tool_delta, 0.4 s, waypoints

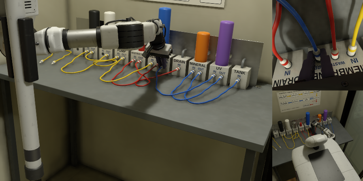R 140 430 1467, 25 87 42, -87 0 50, 12. Base. Camera 479, 1 36 93, 100 -4 0

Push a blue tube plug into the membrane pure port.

R479500513500499500488 B500500500
